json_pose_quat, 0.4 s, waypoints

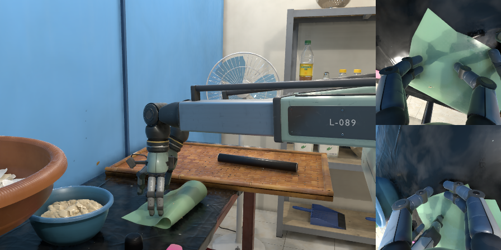R 732 -85 25, 37 36 -85, -42 -76 -50, 20, tips 0 -19 146, 12 18 146, -12 18 147. L 656 -7 27, -3 10 -99, 33 -94 -10, 61, tips 0 39 145, 12 -38 147, -12 -38 146. Camera 256 807 415, 35 -92 -18, -93 -36 0
{"right": {"position": [0.732, -0.085, 0.025], "rotation": [0.234, -0.927, 0.259, -0.136], "gripper": 0.020, "thumb": [0.000, -0.019, 0.146], "index": [0.012, 0.018, 0.146], "middle": [-0.012, 0.018, 0.147]}, "left": {"position": [0.656, -0.007, 0.027], "rotation": [0.052, -0.985, -0.167, 0.008], "gripper": 0.061, "thumb": [0.000, 0.039, 0.145], "index": [0.012, -0.038, 0.147], "middle": [-0.012, -0.038, 0.146]}}

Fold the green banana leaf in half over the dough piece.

{"right": {"position": [0.731, -0.085, 0.019], "rotation": [0.233, -0.929, 0.255, -0.136], "gripper": 0.031, "middle": [-0.012, 0.038, 0.151]}, "left": {"position": [0.661, -0.007, 0.028], "rotation": [0.086, -0.990, -0.114, 0.012], "gripper": 0.062, "thumb": [0.000, 0.040, 0.145], "index": [0.012, -0.039, 0.147], "middle": [-0.012, -0.039, 0.147]}}
